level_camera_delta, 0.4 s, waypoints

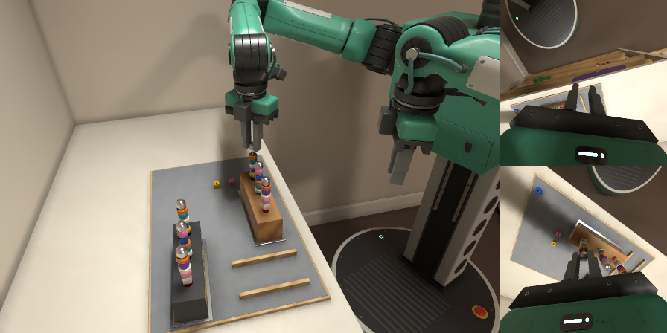R -7 410 679, 0 100 -1, 83 0 -56, 17. L 238 346 469, -1 100 0, -22 0 -98, 20. Camera 587, -2 57 82, 100 3 0

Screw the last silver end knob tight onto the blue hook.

R499509499500500500490 L500500500500500500500
